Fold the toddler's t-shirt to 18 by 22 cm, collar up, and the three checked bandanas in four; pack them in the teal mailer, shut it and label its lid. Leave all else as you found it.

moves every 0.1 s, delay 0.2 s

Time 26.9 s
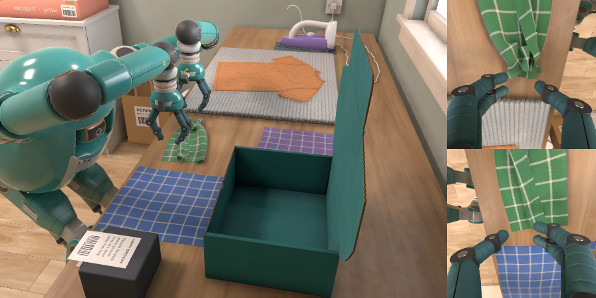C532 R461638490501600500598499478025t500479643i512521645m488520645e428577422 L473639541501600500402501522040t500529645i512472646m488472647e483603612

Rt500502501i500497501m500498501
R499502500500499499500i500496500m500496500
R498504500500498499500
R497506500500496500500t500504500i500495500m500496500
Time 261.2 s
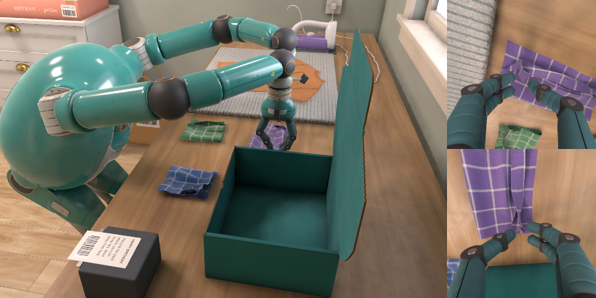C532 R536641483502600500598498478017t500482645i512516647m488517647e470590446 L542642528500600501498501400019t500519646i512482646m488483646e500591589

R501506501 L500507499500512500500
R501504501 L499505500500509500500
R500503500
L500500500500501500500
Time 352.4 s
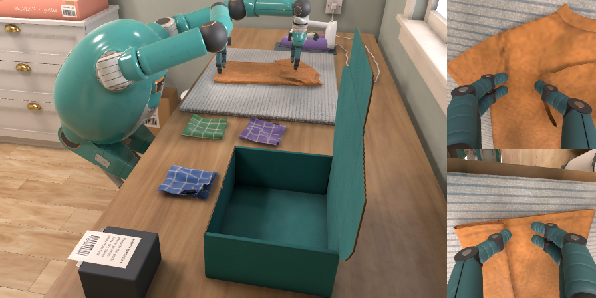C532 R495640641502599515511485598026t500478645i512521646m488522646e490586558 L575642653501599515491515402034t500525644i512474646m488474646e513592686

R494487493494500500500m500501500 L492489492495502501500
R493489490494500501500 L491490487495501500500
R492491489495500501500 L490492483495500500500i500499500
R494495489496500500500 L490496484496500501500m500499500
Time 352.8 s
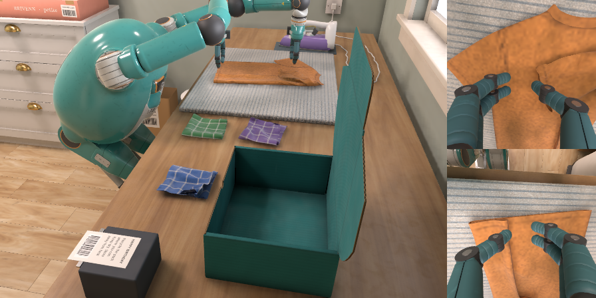C532 R493634639501600507511493599029t500476645i512523646m488523646e488581560 L573636650501600507489507401034t500526645i512475647m488475647e511590689

R495498491 L492499488497501501500
R497499496499500501500 L496500494
hold
R500500500
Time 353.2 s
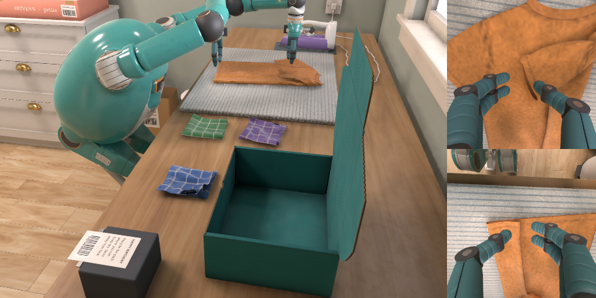C532 R490632635501600502511498599029t500476645i512523646m488523646e487580559 L569635644500600502488502401035t500527645i512474647m488474647e511590689

hold
hold
B500503500
B500509500
B500515500
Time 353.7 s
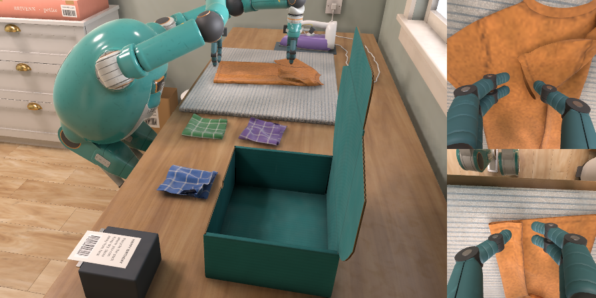C532 R490632635500600502511498599029t500476645i512523646m488523646e487580559 L569635644500600502488502401036t500527645i512474647m488474647e511590690

B500521500
B500526500
B500530499
B500533499
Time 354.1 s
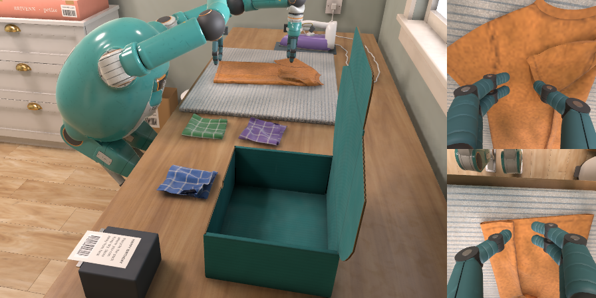C532 R492632642500600502511498599029t500476645i512523646m488523646e489580567 L570635651500600502488502401036t500527645i512474647m488474647e513590698

L500500500 B500535500
B500535500
B500534500
B500532499
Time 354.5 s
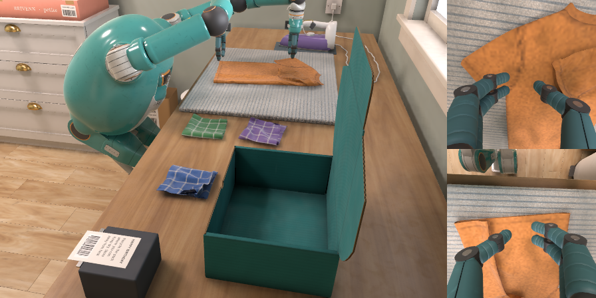C532 R495632656500600502512498599029t500476645i512523646m488523646e492580582 L574635665500600502488502401036t500527645i512474647m488474647e516590712

R500500500 B500529499
B500524500
B500519500
B500513500
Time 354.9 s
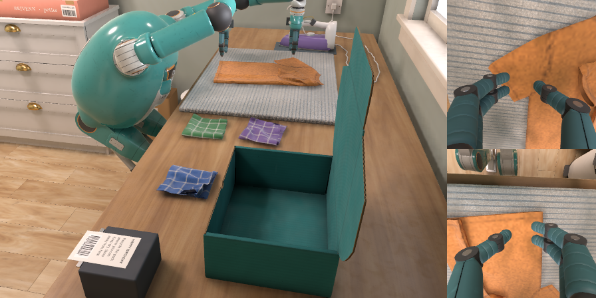C532 R498632669500600502512498599029t500476645i512523646m488523646e495580594 L577635678500600502488502401036t500527645i512474647m488474647e519590724

B500507500
hold
hold
hold
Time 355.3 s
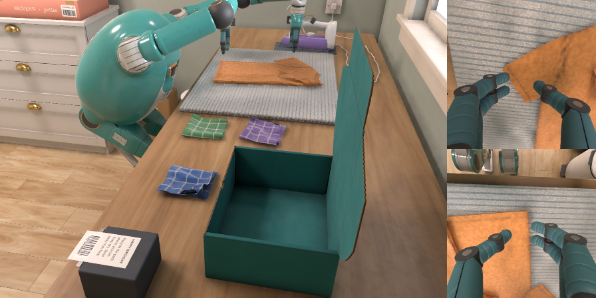C532 R499632674500600502512498599029t500476645i512523646m488523646e496580598 L578635683500600502488502401036t500527645i512474647m488474647e520590728

hold
hold
R500502499 L500502500t500502500i500498500m500498500
R500505498 L500505499
R499509498 L500508499500499500500t500501500
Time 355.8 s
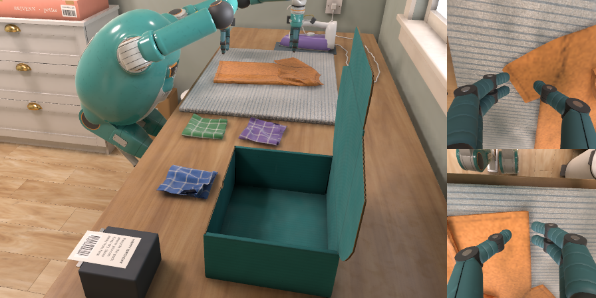C532 R499632674500600502512498599029t500476645i512523646m488523646e496580597 L578635683500600502488502401036t500527645i512474647m488474647e520590728

R499512498500499500500 L500510499
R499514497 L500512499500499500500
R499514497499499500500 L500513499500499500500
R500514498 L500514500500499500500
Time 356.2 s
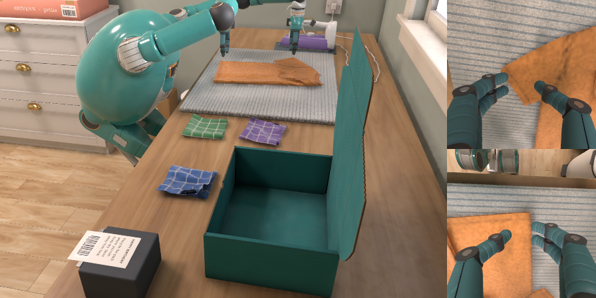C532 R499636673500600502511498599029t500476645i512523646m488523646e497583596 L577638682500600502489502401039t500529645i512472647m488472647e520592729

R499514499 L500513500
R499514499500499500500 L500513500500499500500
R500512500 L500512500
R500510500 L500510500
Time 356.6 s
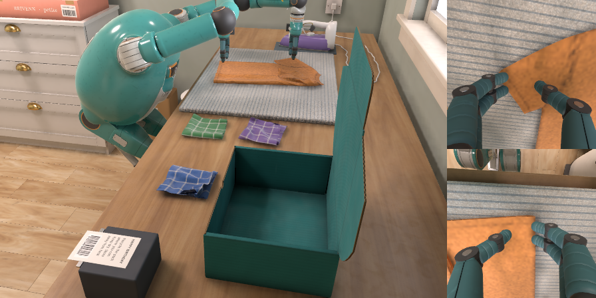C532 R498643672500600501510499599029t500476645i512523646m488523646e498586596 L577644682500600502490502401039t500529645i512472647m488472647e520594730

R500507500 L500507500
R500504500
hold
Rt500499501
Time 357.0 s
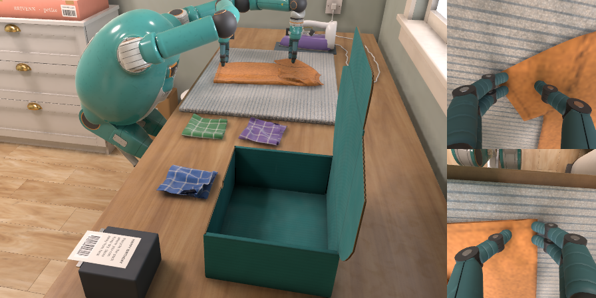C532 R499646672500600501509499600029t500477645i512523646m488523646e499588596 L577647682500600502491502400039t500528645i512472647m488472647e521595730

Lm500501500
Rt500502501i500496500m500496500 L500503499t500496500i500504500m500504500
R500502499t500504500 L500503498t500495500i500505500m500505500
Ri500496500m500495500 L500503497
R500503498t500505500i500495500m500495500 L500503497t500495500i500505500m500505500
R500502498m500495500 L500503497t500495500i500505500m500505500
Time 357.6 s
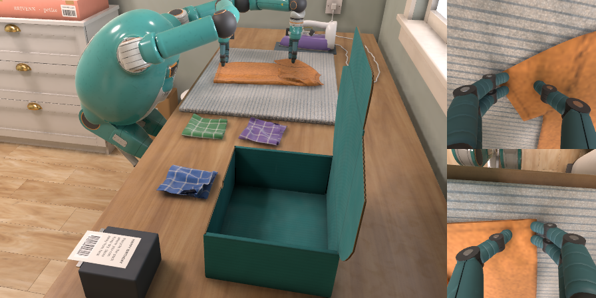C532 R499646671500600501509499600025t500478645i512520646m488520646e499587596 L577647682500600502491502400034t500526645i512475647m488474647e521595729

R500502498t500504500i500495500m500495500 L500503497t500495500i500505500m500505500
Rt500504500i500495500m500495500 L500503497t500495500i500505500m500505500
R500502498t500504500i500495500m500495500 L500503497t500495500i500505500m500505500
R500502498t500502500i500495500m500495500 L500503497t500495500i500505500m500506500
